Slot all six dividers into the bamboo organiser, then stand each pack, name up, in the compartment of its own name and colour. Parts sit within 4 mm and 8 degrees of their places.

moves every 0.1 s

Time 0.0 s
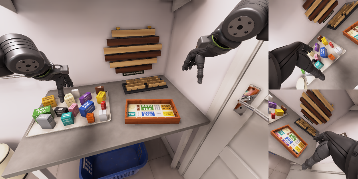C535 R548547343500600500485500599080t513490603i518589604m503590605r489590602l476588586e600504261 L431565339500600500515500401080t513510603i518411604m503410605r489410602l476412586e385522258 E492535

R500499499 L500499499
R500498499 L500498499
R500495499e499495501 L500494499e500495501
R500489499e499489501 L500489499e500490501
R500482498e500482501 L500482499e500483501
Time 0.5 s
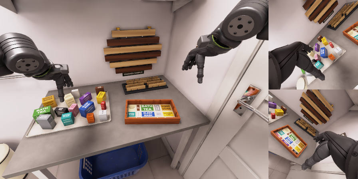C535 R548547343500600500485500599080t513490603i518589604m503590605r489590602l476588586e600504261 L431565340500600500515500401080t513510603i518411604m503410605r489410602l476412586e386522258 E492535

R500476498e500476501 L500477498e500477501
R500470498e499472501 L500471498e501472501
R500465499e498470501 L500465498e501469500
R500465499e498470501 L500464499e501469500
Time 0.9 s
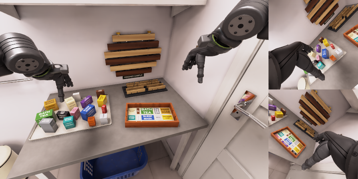C535 R548547343500600500485500599080t513490603i518589604m503590605r489590602l476588586e600504261 L431564339500600500515500401080t513510603i518411604m503410605r489410602l476412586e385522258 E492535

R500467499e499470501 L500466499e501470501
R500469499e499470501 L500469499e501471501
R500470499e499471501 L500471499e500471501
R500472499e499471501 L500472499e500472501
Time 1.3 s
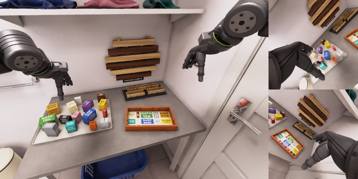C535 R548546343500600500485500599080t513490603i518589604m503590605r489590602l476588586e600504261 L431563339500600500515500401080t513510603i518411604m503410605r489410602l476412586e386521258 E492535

R500471498e499471501 L500471499e500472501
R500472498e500471501 L500472499e500472501
R500471498e500471501 L500471499e500471501
R500470499e499471502 L500470499e500471501
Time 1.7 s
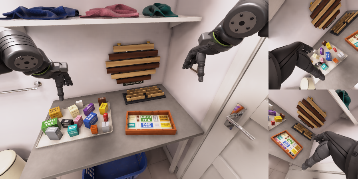C535 R548546343500600500485500599080t513490603i518589604m503590605r489590602l476588586e600504261 L432564339500600500515500401080t513510603i518411604m503410605r489410602l476412586e386522258 E492535

R500471499e499471502 L500471499e500471501
R500470499e499471502 L500471499e500471501
R500471499e499471501 L500471498e500471501
R500471499e499471501 L500471498e500471501
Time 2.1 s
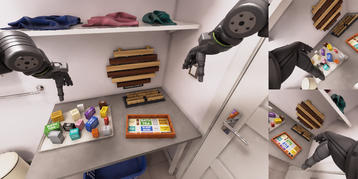C535 R548546343500600500485500599080t513490603i518589604m503590605r489590602l476588586e600504261 L432564339500600500515500401080t513510603i518411604m503410605r489410602l476412586e386522258 E492535

R500470499e499471501 L500470498e500471501
R500469498e499471501 L500470499e501471501
R500471498e499472501 L500471499e501472501
R500473498e499473501 L500473499e500473501
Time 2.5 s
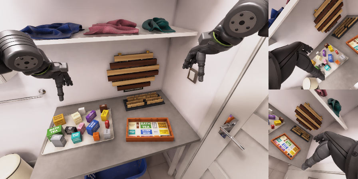C535 R548545343500600500485500599080t513490603i518589604m503590605r489590602l476588586e600504261 L432563339500600500515500401080t513510603i518411604m503410605r489410602l476412586e386521258 E492535

R500473499e499473502 L500473499e500473501
R500473499e499472502 L500473499e500473501
R500475499e500472502 L500475498e500473501
R500480498e500475502 L500479498e499476501
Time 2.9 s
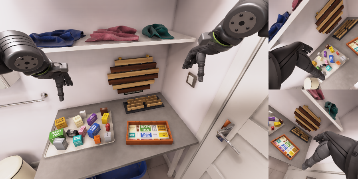C535 R548546343500600500485500599080t513490603i518589604m503590605r489590602l476588586e600504261 L432564339500600500515500401080t513510603i518411604m503410605r489410602l476412586e386522258 E492535

R500486498e500482502 L500485498e500482501
hold
R500496499 L500496499
hold
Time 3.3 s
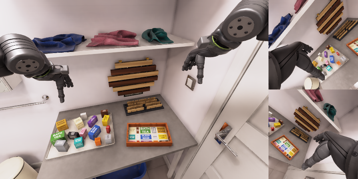C535 R548548343500600500485500599080t513490603i518589604m503590605r489590602l476588586e600504261 L432565339500600500515500401080t513510603i518411604m503410605r489410602l476412586e385522258 E492535

hold
hold
R498499493 L493504493500499500500
R495499486499499500500 L486510486500498500500
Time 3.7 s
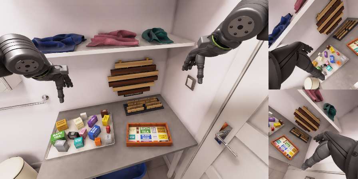C535 R548547342500600500485500599080t513490603i518589604m503590605r489590602l476588586e600504261 L431566339500600500516500401080t513510603i518411604m503410605r489410602l476412586e385522257 E492535

R492499479498499499500 L473519475500495500500
R489499473496499499500 L463527466500493500500
R487499468496498499500 L455533460500492500500
R485500464495498499500 L452536457500492500500
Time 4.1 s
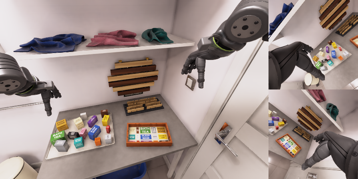C535 R545548334501600496483504599080t513490603i518589604m503590605r489590602l476588586e601504258 L420574329500600500522500403080t513510603i518411604m503410605r489410602l476412586e378529249 E492535

R484500461495498499500 L451537456500492500500
R484501460494498499500 L451537456500492500500
R485501460494498499500 L451537456500491500500
R485501460494498499500 L452538456499491500500
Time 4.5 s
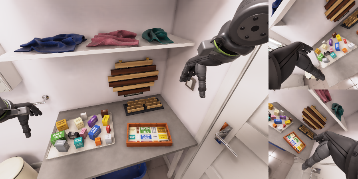C535 R540548322502600491481510598080t513490603i518589604m503590605r489590602l476588586e601502254 L404586316500600501531501405080t513510603i518411604m503410605r489410602l476412586e369543232 E492535

R485501459494498499500 L452538455499491500500
R484500459494498499500 L452538456499492500500
R485501459494497499500 L452537455500492501500e507544439
R485501459494497499500 L451537455500491501500e512534438
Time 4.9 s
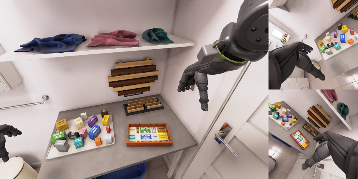C535 R535548310504599485479516597080t513490603i518589604m503590605r489590602l476588586e601501250 L389598302501600501539500408080t513510603i518411604m503410605r489410602l476412586e369560213 E492535

R485501460494498499500 L451537455500491501500e517530441
R486501462494498499500 L450537455499491501500
R487501465495498499500 L451537456499491501500
R489501468496498499500 L451537456500491501500
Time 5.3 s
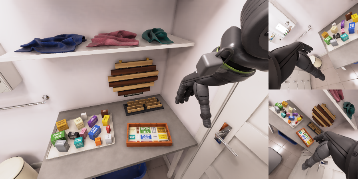C535 R530549298506598480477521595080t513490603i518589604m503590605r489590602l476588586e600499247 L373610289500600500548500412080t513510603i518411604m503410605r489410602l476412586e374569195 E492535

R491500474496498500500 L451537456500491501500e524517458
R493500479497499500500 L451537456500491501500e524515463
R496500487 L452537456500491500500e522513469
R499500493 L452537456500491500500e520509474
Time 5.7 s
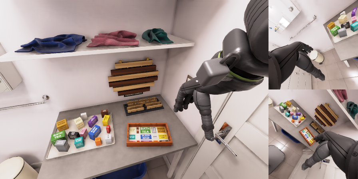C535 R528549292506597477476524594080t513490603i518589604m503590605r489590602l476588586e599498245 L357622276500600501556500417080t513510603i518411604m503410605r489410602l476412586e382574183 E492535

R500500497499500500500 L453537456500492500500e517507479
L455535459500492501500e514506484
L463529465499493501500e509504490
L472521474e506504494
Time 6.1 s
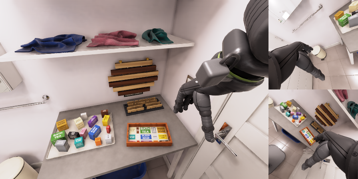C535 R528549291506597476476525594080t513490603i518589604m503590605r489590602l476588586e599498245 L344633263500600500563500422080t513510603i518411604m503410605r489410602l476412586e387576177 E492535

L483513484499497501500e503502497
R502500500 L492506492500498501500
hold
hold
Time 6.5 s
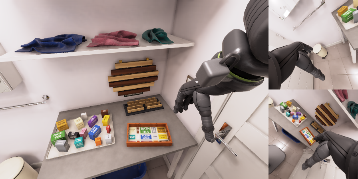C535 R528549291506597476476525594080t513490603i518589604m503590605r489590602l476588586e599498245 L340636260500600500565500424080t513510603i518411604m503410605r489410602l476412586e387577176 E492535

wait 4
L501498500
R502499499 L502498500
hold
hold
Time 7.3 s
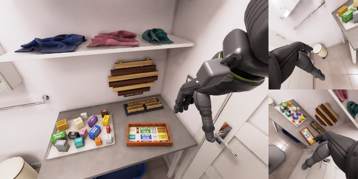C535 R528549291506597476476525594080t513490603i518589604m503590605r489590602l476588586e599498245 L341635260500600500565500424080t513510603i518411604m503410605r489410602l476412586e388577176 E492535

hold
L500501507500499500500
L499504516500497500500
L498509530500495500500
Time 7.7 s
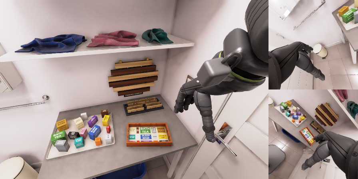C535 R528549291506597476476525594080t513490603i518589604m503590605r489590602l476588586e599498245 L340636263500600500566500425080t513510603i518411604m503410605r489410602l476412586e386577178 E492535

L497513542500493500500
L497516551500492500500
L496517556500491500500e465481559
L496517558500490500500e463463570
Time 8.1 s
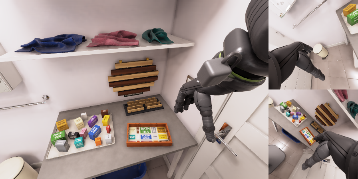C535 R528549291506597476476525594080t513490603i518589604m503590605r489590602l476588586e599498245 L339641276501600500571499430080t513510603i518411604m503410605r489410602l476412586e378576191 E492535

L495516557500490501500e465449583
L496515555500490501500
L497515553501491501500
L499513545501493500500e496478573
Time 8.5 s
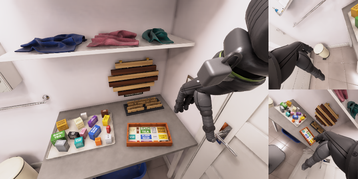C535 R528549291506597476476525594080t513490603i518589604m503590605r489590602l476588586e599498245 L337647295500600500579500439080t513510603i518411604m503410605r489410602l476412586e368561217 E492535

R502500499e500502500 L500510534501495500500e500492552
L501505520
L501501509501498500500
hold
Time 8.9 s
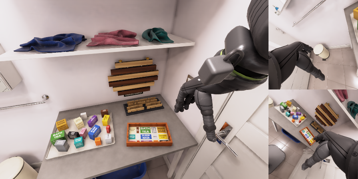C535 R528548291506597476476525594080t513490603i518589604m503590605r489590602l476588586e599498244 L337649302500600500581500442080t513510603i518411604m503410605r489410602l476412586e368558230 E492535

L501499500
hold
hold
hold
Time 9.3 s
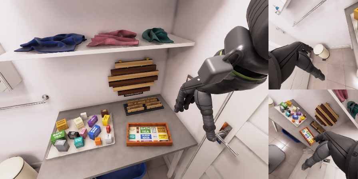C535 R528548291506597476476525594080t513490603i518589604m503590605r489590602l476588586e599498244 L337649303500600500581500442080t513510603i518411604m503410605r489410602l476412586e368558230 E492535

Re500499500 Le500505497
Re500498500 Le500509493
Le501512491
hold
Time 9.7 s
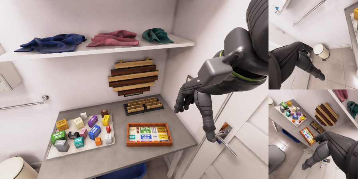C535 R528549291506597476476525594080t513490603i518589604m503590605r489590602l476588586e599498244 L337649303501600500581500442080t513510603i518411604m503410605r489410602l476412586e368561229 E492535

Le501510493
Le501510493
Le501511493
Le501509494
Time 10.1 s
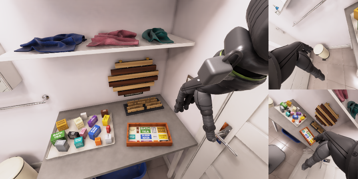C535 R528549291506597476476525594080t513490603i518589604m503590605r489590602l476588586e599498244 L337649303501600500581500442080t513510603i518411604m503410605r489410602l476412586e368563226 E492535

Le502510493
hold
Le502511493
hold
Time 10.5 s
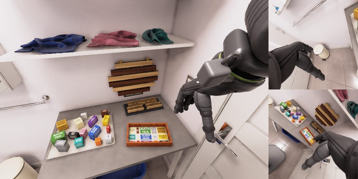C535 R528549291506597476476525594080t513490603i518589604m503590605r489590602l476588586e599498245 L337649303500600500581500442080t513510603i518411604m503410605r489410602l476412586e369567225 E492535

Le502513493
hold
Le502515493
Le503516492
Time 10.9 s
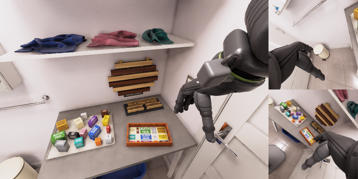C535 R528549291506597476476525594080t513490603i518589604m503590605r489590602l476588586e599498245 L337649303500600500581500442080t513510603i518411604m503410605r489410602l476412586e369570223 E492535

Le504520491
Le506524490
L501499499e508528490
Le511535489
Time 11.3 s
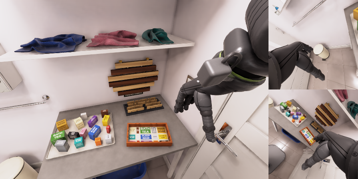C535 R528549291506597476476525594080t513490603i518589604m503590605r489590602l476588586e599498245 L337649303501600500581500442080t513510603i518411604m503410605r489410602l476412586e371577220 E492535

Le512534491
L500498498
hold
hold
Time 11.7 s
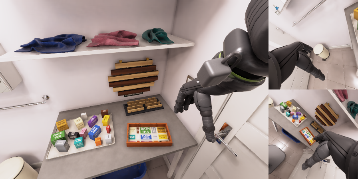C535 R528549291506597476476525594080t513490603i518589604m503590605r489590602l476588586e599498245 L337649302501600500581500442080t513510603i518411604m503410605r489410602l476412586e374585218 E492535

hold
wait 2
L501499500e507516499
Le516533498
Le525548499
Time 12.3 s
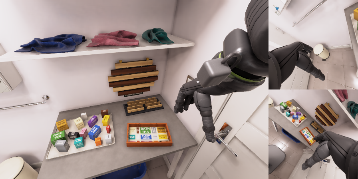C535 R528549291506597476476525594080t513490603i518589604m503590605r489590602l476588586e599498245 L337649303500600500581500442080t513510603i518411604m503410605r489410602l476412586e375589217 E492535

Le531554503
Le536555509
Le540553516
Le543549523
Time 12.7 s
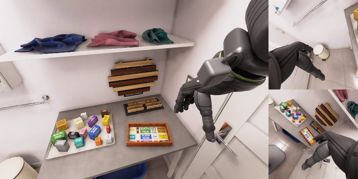C535 R528549291506597476476525594080t513490603i518589604m503590605r489590602l476588586e599498245 L337649303501600501581500442080t513510603i518411604m503410605r489410602l476412586e385605219 E492535

Le543543528
Le533530523
hold
hold
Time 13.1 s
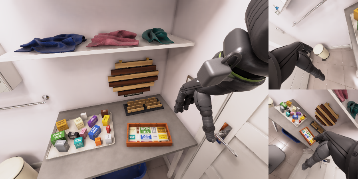C535 R528549291506597476476525594080t513490603i518589604m503590605r489590602l476588586e599498244 L337649303501600501581500442080t513510603i518411604m503410605r489410602l476412586e396616226 E492535

hold
hold
hold
L501499499
B501500499
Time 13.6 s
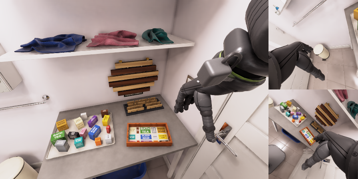C535 R528549291506597476476525594080t513490603i518589604m503590605r489590602l476588586e599498245 L337649303500600500581500442080t513510603i518411604m503410605r489410602l476412586e397617227 E492535

B503500493
B506500484
B511500473
B515499464
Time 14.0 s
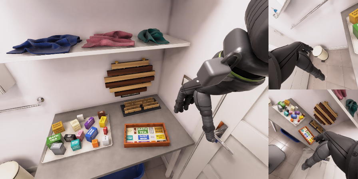C535 R528549291506597476476525594080t513490603i518589604m503590605r489590602l476588586e599498245 L337649303500600501581500442080t513510603i518411604m503410605r489410602l476412586e397617228 E492535

B519499455
B522499447
B525498439
B528498432
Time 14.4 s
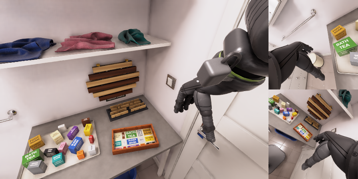C535 R528549291506597476476525594080t513490603i518589604m503590605r489590602l476588586e599498244 L337649303500600500581500442080t513510603i518411604m503410605r489410602l476412586e397617231 E492535

B530497427
B532497422
B533497419
B534497416
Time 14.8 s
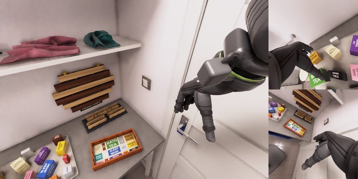C535 R528549291506597476476525594080t513490603i518589604m503590605r489590602l476588586e600498244 L337649303500600500581500442080t513510603i518411604m503410605r489410602l476412586e397617232 E492535

B535497415
B535497414
B535497416
B534497418
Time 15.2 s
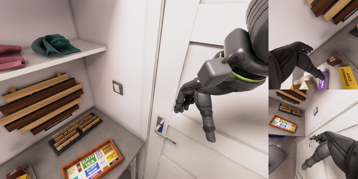C535 R528549291506597476476525594080t513490603i518589604m503590605r489590602l476588586e599498244 L337649303500600500581500442080t513510603i518411604m503410605r489410602l476412586e397617227 E492535

B532497422
B530498426
B528498432
B525498439
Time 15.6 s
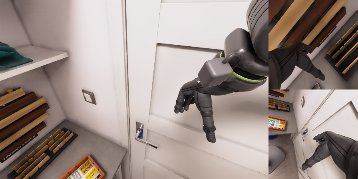C535 R528549291506597476476525594080t513490603i518589604m503590605r489590602l476588586e599498244 L337649302500600500581500442080t513510603i518411604m503410605r489410602l476412586e397617226 E492535

B522498447
B518499455
B515500464
B511500473
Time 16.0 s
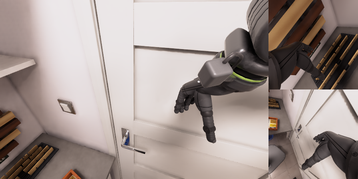C535 R528549291506597476476525594080t513490603i518589604m503590605r489590602l476588586e599498244 L337649302500600500581500442080t513510603i518411604m503410605r489410602l476412586e397616226 E492535

B507500483
hold
hold
hold
